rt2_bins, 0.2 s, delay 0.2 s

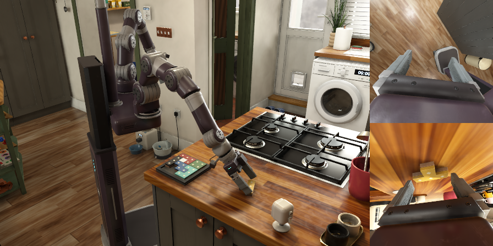R 279 -709 32, 46 -45 -77, 70 72 0, 94. L 347 373 141, 25 -25 -93, -43 -89 12, 94. Base. Camera -349 -1541 754, 37 83 -42, 91 -42 -3

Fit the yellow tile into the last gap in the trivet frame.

0 128 128 128 129 128 128 0 128 128 128 128 128 128 0 128 128 128
